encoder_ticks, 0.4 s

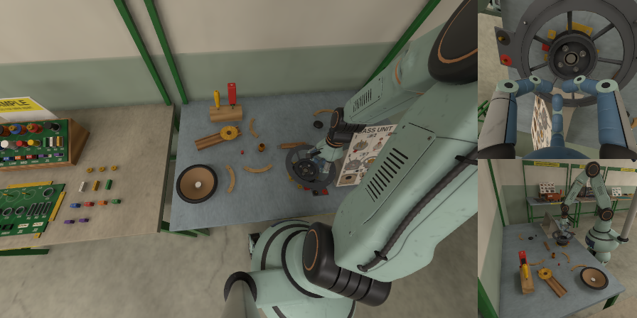R joints 24 20 131 -10 28 0, 307 -173 145, -9 -9 -99, 96 -26 -6, 16, tips 0 -16 133, 14 8 133, -14 8 133. Torso joints 317. Base. Camera 34 203 751, 48 -5 -87, -10 -99 0
2325,2277,3533,1933,2370,2045,16,0,-16,133,14,8,133,-14,8,133,317,0,0,2048

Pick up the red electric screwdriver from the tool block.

2325,2277,3533,1933,2370,2045,83,0,-58,149,54,31,149,-53,30,150,317,0,0,2048
